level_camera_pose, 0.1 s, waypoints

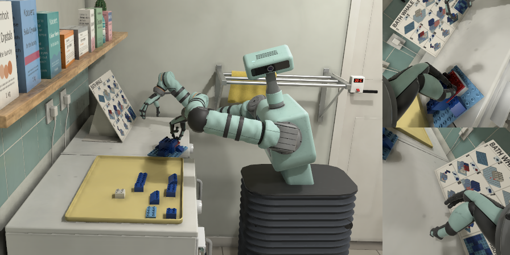R -183 601 2107, 1 100 0, -85 1 -53, 64, tips 13 1 104, 18 78 105, 3 78 105. L -41 618 1831, 0 100 0, 95 0 -32, 4, tips 14 -28 104, 13 -51 105, 5 -38 53. Base. Camera 1527, 1 30 95, 100 -4 0
R454650777501600500415501447064t500500500i500500500m500500500 L490654708500600500595500468004t500500500i500500500m500500500 B500500500

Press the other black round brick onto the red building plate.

Rt499500500 L490655707500600500594500467000t501489497i502510497
